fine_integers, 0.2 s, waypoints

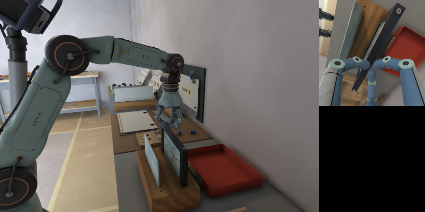R 479 131 1062, -1 0 -100, 100 -9 -1, 12, tips 0 -14 132, 12 7 133, -12 7 133. Base. Camera 239 -539 1374, 26 92 -30, 96 -28 -2
47867,13108,106202,-23140,-21180,49,1178,0,-1370,13224,1190,668,13256,-1247,704,13252,0,0,0

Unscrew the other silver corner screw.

47922,15320,106201,-27440,-15190,31,1175,0,-1374,13232,1143,650,13263,-1208,704,13250,-4,-1,0
